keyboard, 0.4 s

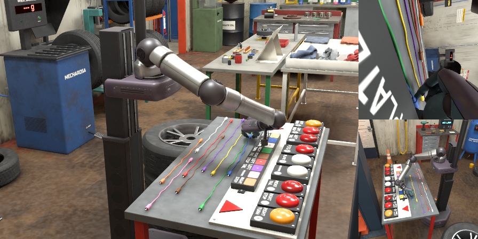R 315 753 1911, 14 71 69, -93 -14 33, 6, tips 10 32 124, 15 61 126, 6 44 75, -10 40 66, -21 39 59. Base. Camera 764, -1 33 94, 100 2 0

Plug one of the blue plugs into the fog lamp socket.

> f1 x6 thumb 0 7 0 index 1 -8 0
